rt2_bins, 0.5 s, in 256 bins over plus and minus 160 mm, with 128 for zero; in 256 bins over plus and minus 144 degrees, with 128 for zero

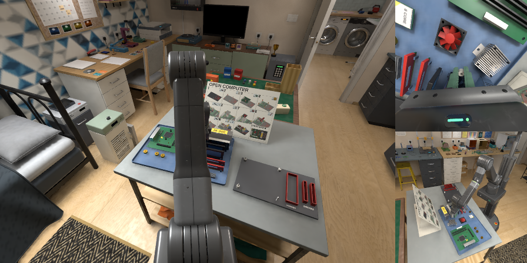R 623 -45 44, 0 0 -100, 98 21 0, 12. Base. Camera -83 -2 744, 76 -2 -65, -3 -100 0

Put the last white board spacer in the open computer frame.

0 94 96 195 128 128 128 255 128 128 128
